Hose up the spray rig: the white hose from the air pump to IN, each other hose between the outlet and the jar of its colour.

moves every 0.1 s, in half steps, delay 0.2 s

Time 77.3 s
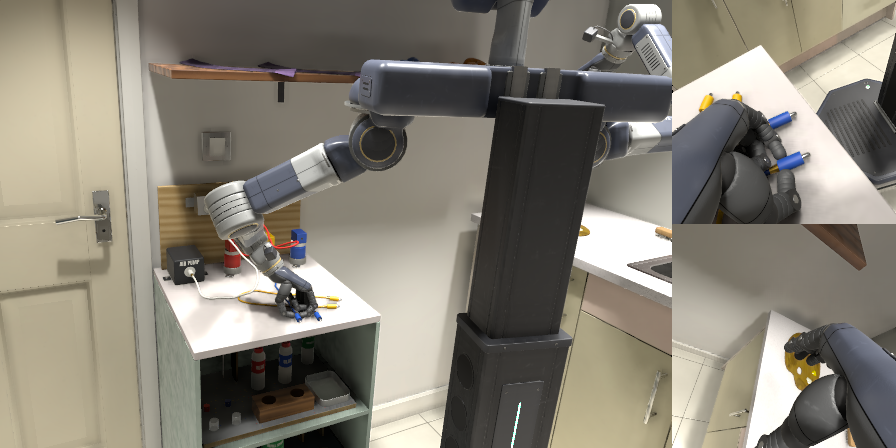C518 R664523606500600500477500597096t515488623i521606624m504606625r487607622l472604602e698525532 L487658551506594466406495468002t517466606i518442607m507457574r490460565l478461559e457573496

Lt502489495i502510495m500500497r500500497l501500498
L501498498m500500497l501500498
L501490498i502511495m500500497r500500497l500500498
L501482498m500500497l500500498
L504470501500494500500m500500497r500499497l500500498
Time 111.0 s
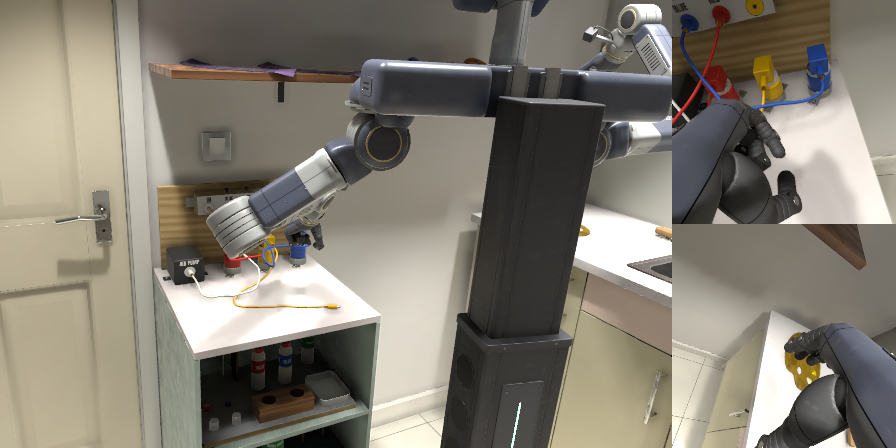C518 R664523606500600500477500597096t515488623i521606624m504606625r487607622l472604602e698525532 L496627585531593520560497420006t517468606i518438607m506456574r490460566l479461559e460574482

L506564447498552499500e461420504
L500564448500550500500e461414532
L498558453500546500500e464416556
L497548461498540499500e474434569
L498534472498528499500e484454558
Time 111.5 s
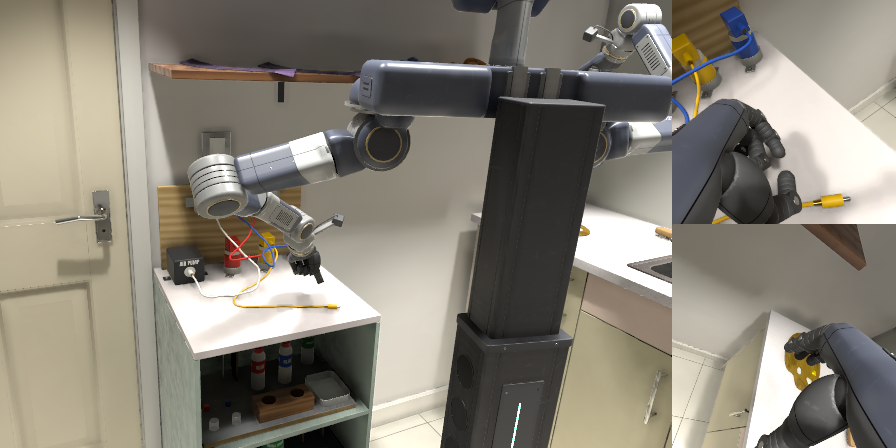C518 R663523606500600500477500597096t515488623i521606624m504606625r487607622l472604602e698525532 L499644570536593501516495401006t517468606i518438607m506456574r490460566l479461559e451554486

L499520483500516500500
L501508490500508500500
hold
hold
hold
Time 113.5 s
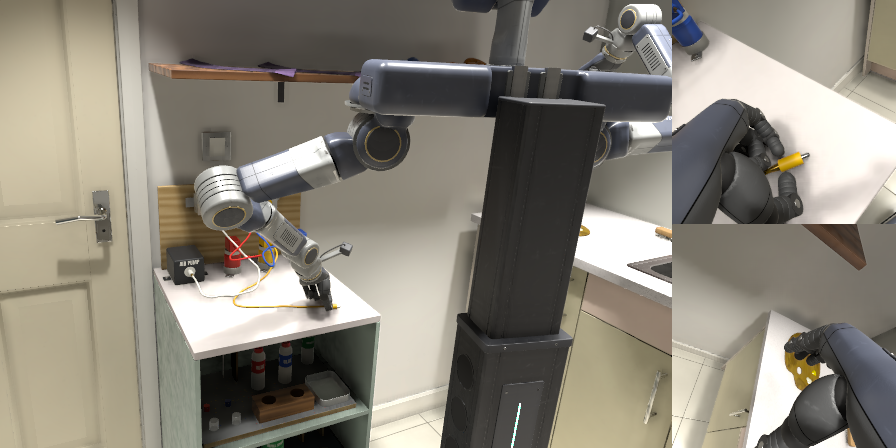C518 R664523606500600500477500597096t515488623i521606624m504606625r487607622l472604602e698525532 L507656565533594496504495400009t517470606i518436607m506456574r490460566l479461559e454564486

L503510505499504502500
L501512503499504502500
L502508501
hold
hold
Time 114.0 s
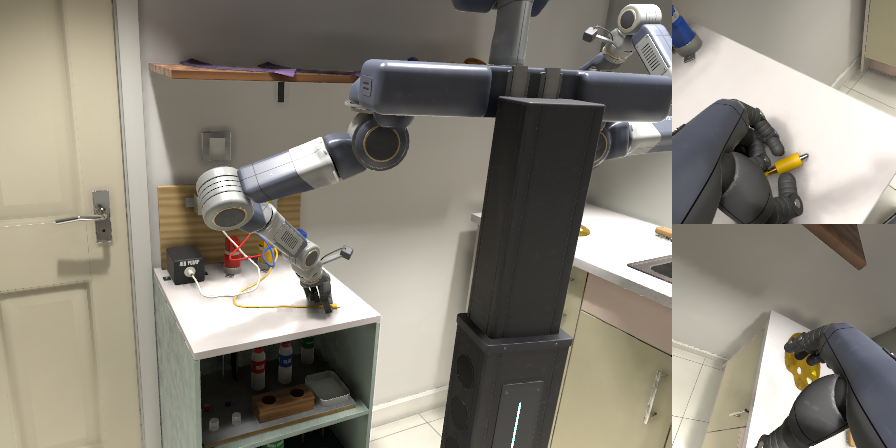C518 R664523606500600500477500597096t515488623i521606624m504606625r487607622l472604602e698525532 L507659567531595495500495400009t517470606i518436607m506456574r490460566l479461559e454566489

Lt500496500i500503501
L499498497t500495500i500504501
Li500504500
Li501505500
Lt501500500i500505500
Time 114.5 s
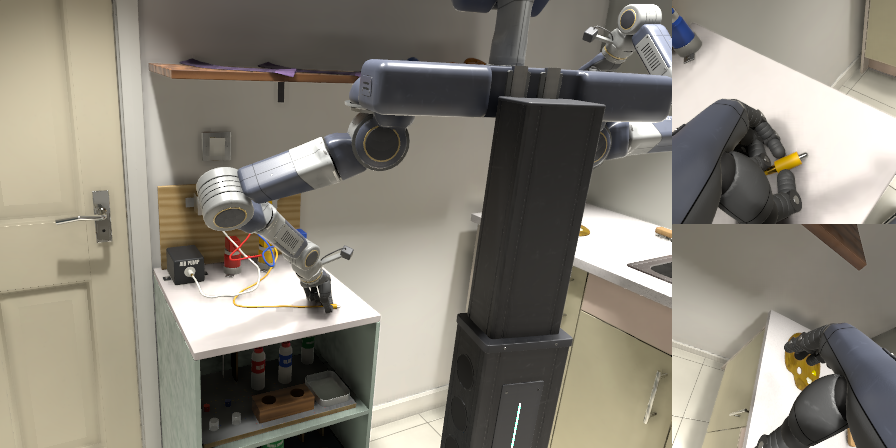C518 R664523606500600500477500597096t515488623i521606624m504606625r487607622l472604602e698525532 L507659567531595495500495400003t517466606i518439608m506456574r490460566l479461559e454565489

Lt500501499i500502499
L501500498t501495496i501505496m500500497r500500498l500499498
Lt501490494i502509494r500500497
Lt501490495m500500497l501500497
Lt501489495i502510495m500500497r500500497l501499498
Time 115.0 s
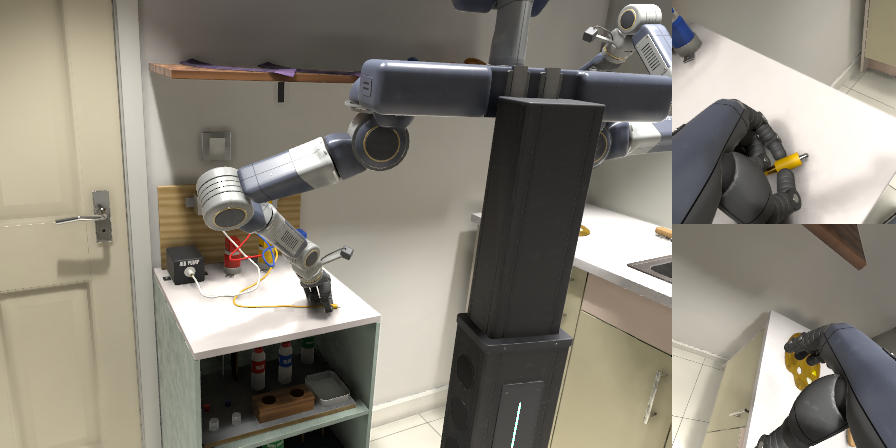C518 R664523606500600500477500597096t515488623i521606624m504606625r487607622l472604602e699525532 L507659567531595495500495400001t518465605i519442607m506456572r490459564l479460558e454565489

L501498498i502510495m500500497r500500497l501499498
L501490498i502511495m500500497r500500497l500500498
L498480499500498500500m500500497r500500497l500500498
L497464503500492500500
L495448509500486500500m500500497r500499497l500499498e502494475
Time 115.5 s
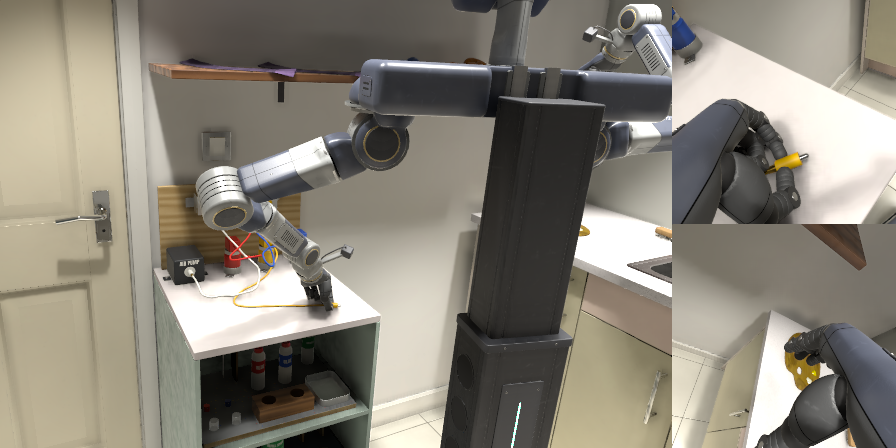C518 R664523606500600500477500597096t515488623i521606624m504606625r487607622l472604602e699525532 L507657567531595495501495400000t518465605i519443607m506456567r490460560l479460554e454564488

L492436518500474500500e512512462
L492428527500460500500e527538454
L487424536502448501500m500499498r499499499l500499499e542562461
L480426542503440499500e550574482
L475432547503438497500
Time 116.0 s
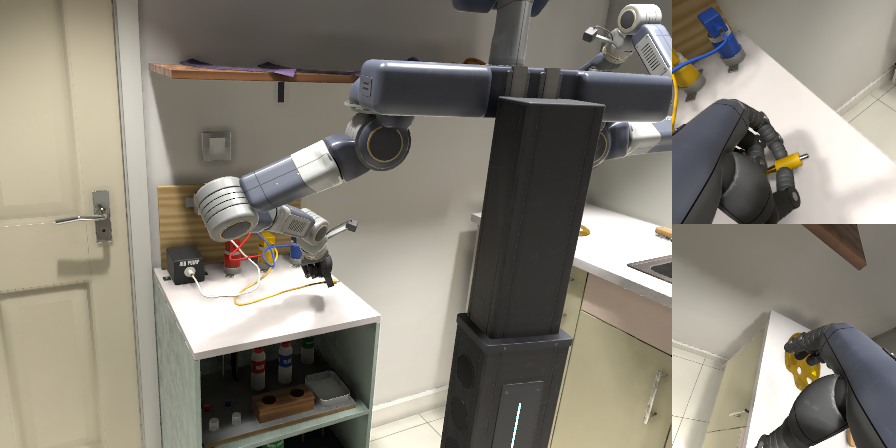C518 R664523606500600500477500597096t515488623i521606624m504606625r487607622l472604602e698525532 L505639573531595505531495405000t517465606i519443608m506456564r490458557l479459552e459571478

L470438547505438497500
L465444550507440498500
L461448551511440497500e545560556
L459450550513440498500e542550568
L458452552513440500500e535538582
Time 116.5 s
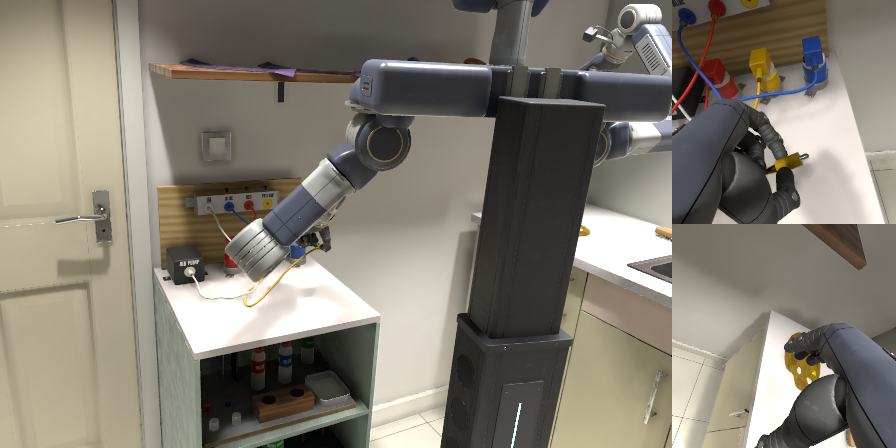C518 R664523606500600500477500597096t515488623i521606624m504606625r487607622l472604602e698525532 L496622588525593528578498438001t517465605i519443607m506455563r490458556l478458551e473590486

L460456552510440501500e524520598
L458462554508440502500e512502607
L453472556502440501500e502482614
L450480560497440497500e498466619
L447488561492442491500e503456616
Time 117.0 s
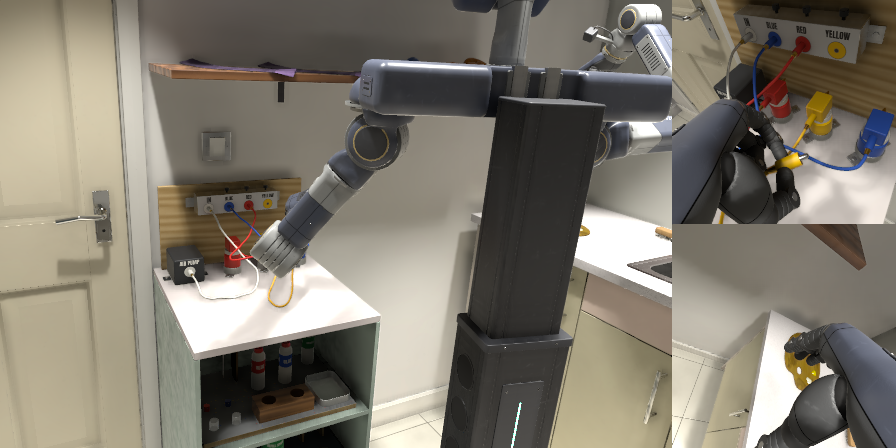C518 R664523606500600500477500597096t515488623i521606624m504606625r487607622l472604602e698525532 L483611604503590543600501490001t517465605i519443607m506455563r490458556l478458551e478594513

L445496560489444488500e509450610
L446502558490452486500e514448597
L451506556492460487500t502489495r500499499e518448581
L460508548494472492500e517456564
L469510538497484495500e515466547
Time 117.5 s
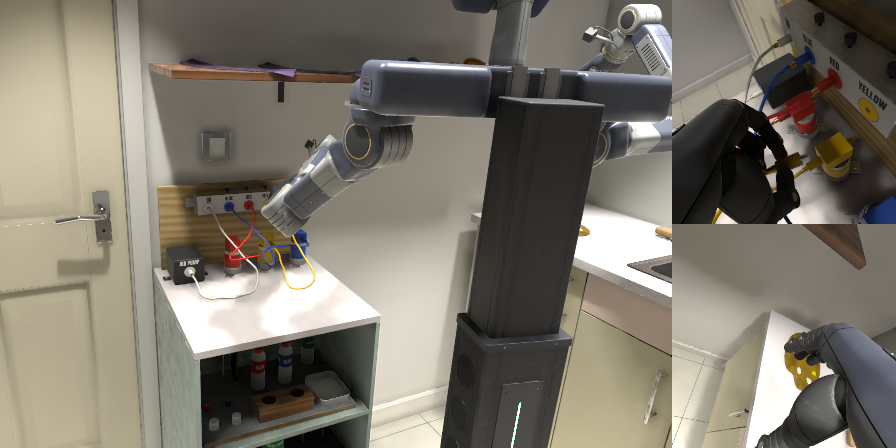C518 R664523606500600500477500597096t515488623i521606624m504606625r487607622l472604602e699525532 L468611621494594533592492539001t517465606i519443608m506455563r490458556l478458551e481581540

L477510526
L487506515500498500500
hold
L498500499
hold
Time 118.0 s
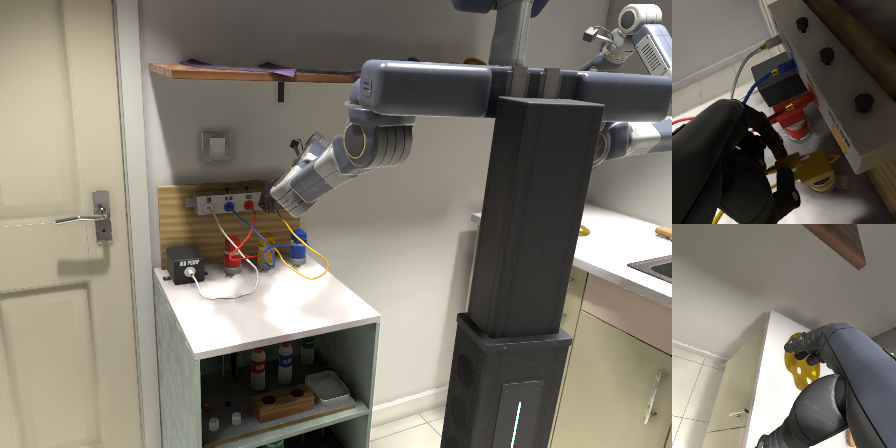C518 R664523606500600500477500597096t515488623i521606624m504606625r487607622l472604602e699525532 L464613628494595531588491546000t518464606i519443608m506455563r490457556l478458551e483575548

hold
hold
hold
L497498497
hold
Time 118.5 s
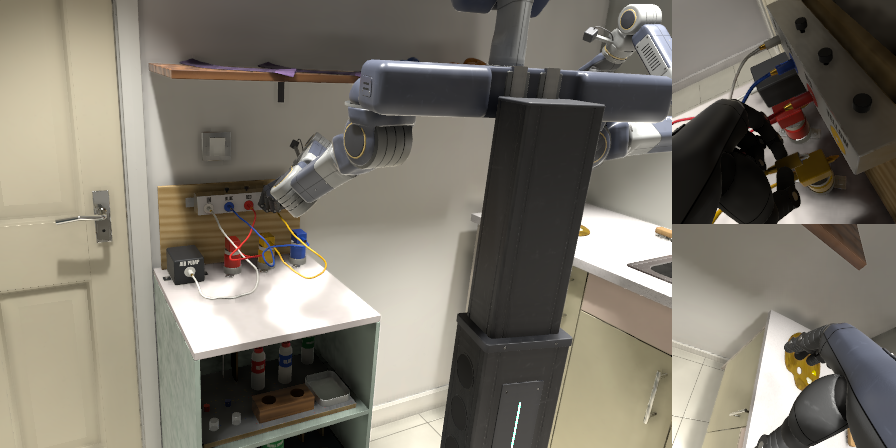C518 R664523606500600500477500597096t515488623i521606624m504606625r487607622l472604602e699525532 L464613628493595531588491546000t518464606i519443608m506455563r490457556l478458551e483575548

hold
hold
hold
L494498506498498499500
L488498517495494496500t503484491i502515490
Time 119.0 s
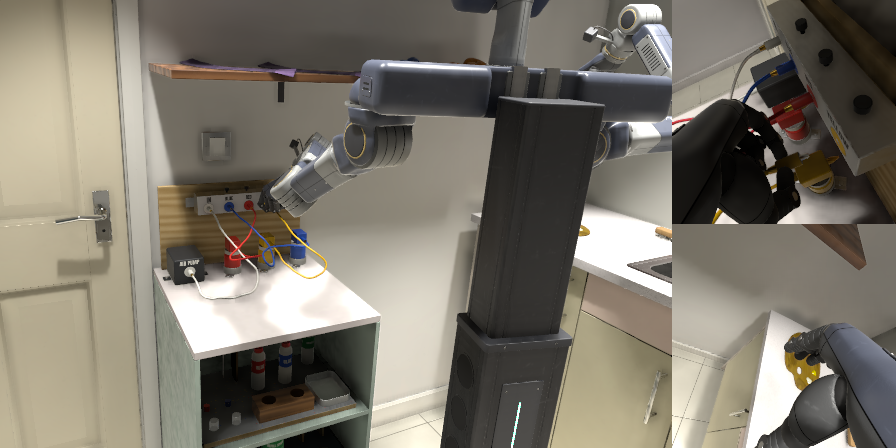C518 R664523606500600500477500597096t515488623i521606624m504606625r487607622l472604602e699525532 L463613628493595531588491546000t518464606i519443608m506455563r490457556l478458551e483575548

L486498523493492496500t504483490i503516489
L486498525493494496500t503482490i503518489
L487498521494496498500
L491498514
L494498511
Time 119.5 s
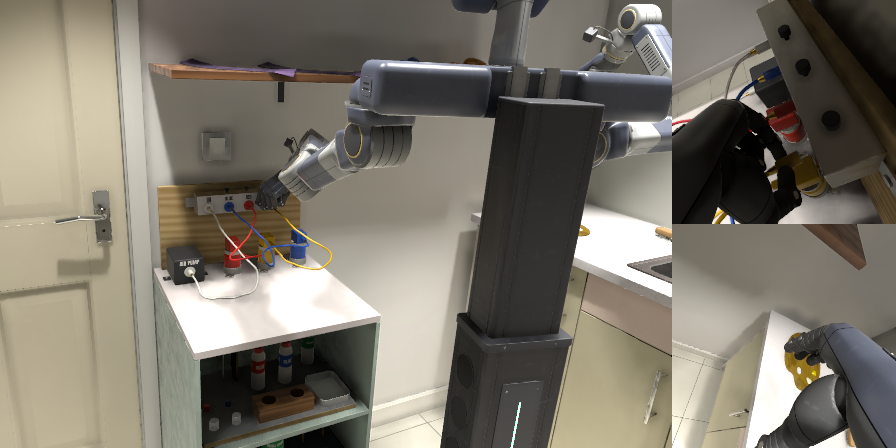C518 R664523606500600500477500597096t515488623i521606624m504606625r487607622l472604602e698525532 L460613634495597525586492551000t519464606i518443608m506455563r490457556l478458551e488566557

L493496515
L490496520
L489498522
L491498522
L492498518
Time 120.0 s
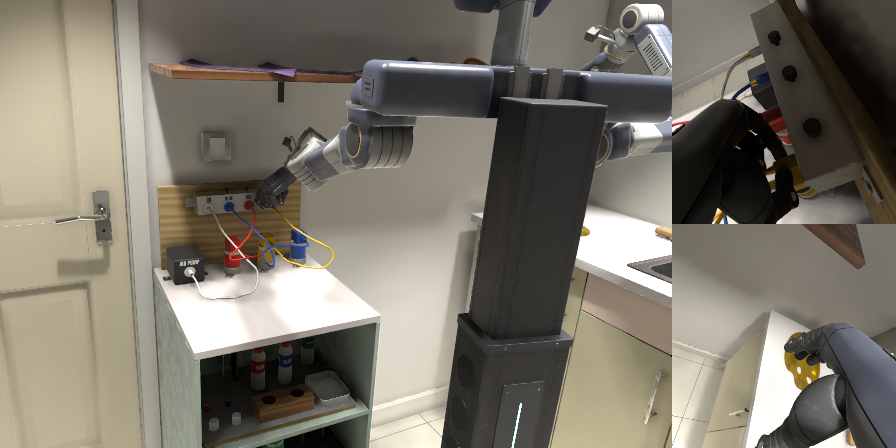C518 R664523605500600500477500597096t515488623i521606624m504606625r487607622l472604602e698525532 L459612637494597525585492552000t516464606i518443608m506455563r490457556l478458551e492562561

hold
L493498515t504482490i504518488
hold
hold
hold
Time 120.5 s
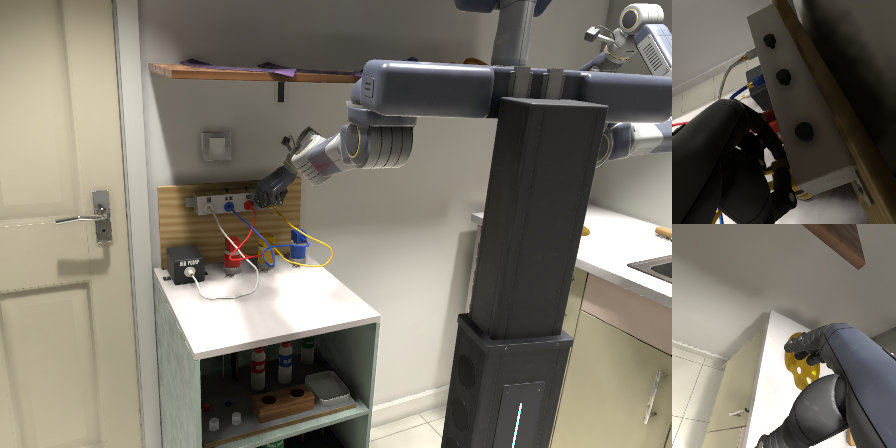C518 R664523605500600500477500597096t515488623i521606624m504606625r487607622l472604602e698525532 L459612638494597525585492552000t514463605i518443608m506455563r490457556l478458551e493560562

L498498506t505485492i503516490
L500500500t502494497i501507496
L499500496t500501500i499500500
L502500492t500502500i500499500
L502500492t500503501i500498500
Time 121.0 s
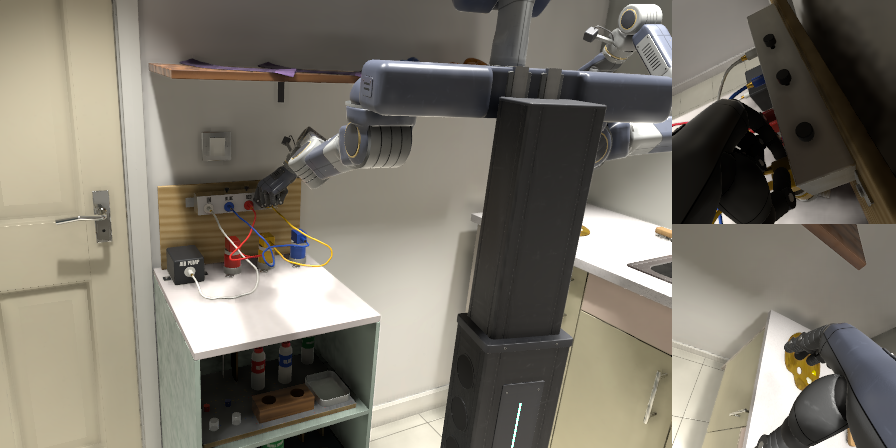C518 R664523606500600500477500597096t515488623i521606624m504606625r487607622l472604602e698525532 L459612637494597525585492552001t514464605i518442608m506455563r490457556l478458551e491562560

L501500490t500503501i500498499
L502492486t500502500
L503482484t500500499
L502474482t501500500i499498500m500501505r500502503l500500502
L496470478t502500500m500502507r500502506l501502505
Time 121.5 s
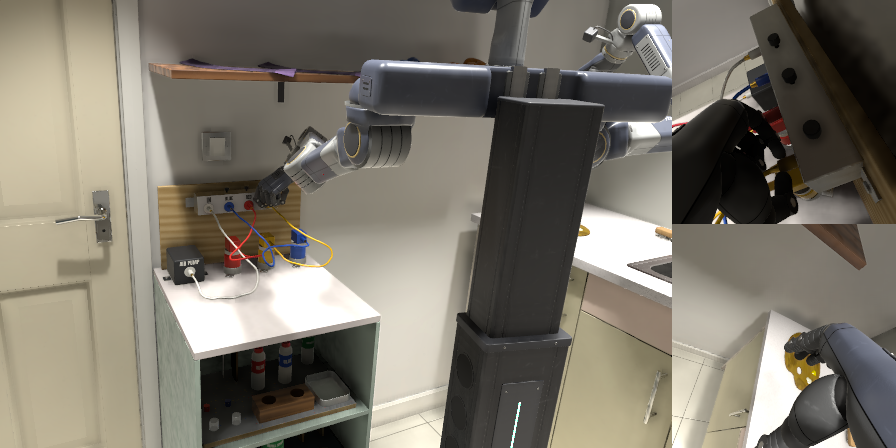C518 R664523606500600500477500597096t515488623i521606624m504606625r487607622l472604602e699525532 L460611635494597525585492551005t514467606i518439608m506455563r490457556l478458551e489565558

L479476473504504501500t503501501i500499500m500502507r500501504l500501503
L463488465506506502500m500500506r500500502l501502505e458520460
L451498462508506502500m500499504r500500502
L451502463508506502500m500500502
L464510476505504504500m500500502r500500502l500500502
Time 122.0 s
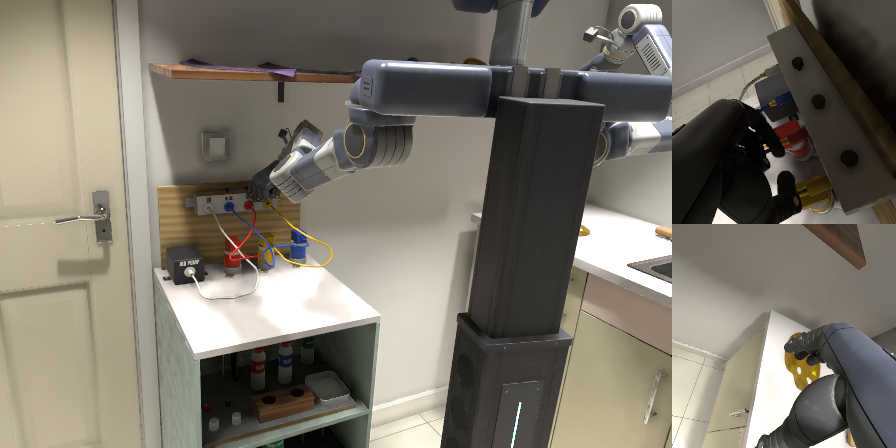C518 R664523606500600500477500597096t515488623i521606624m504606625r487607622l472604602e699525532 L453606628494595529587491548006t517468606i518437608m506457573r490459562l479461558e480569549

L480518490r500500502
L492524498r500500502
L497524501r500500502
L499518502i500501500
L497514501
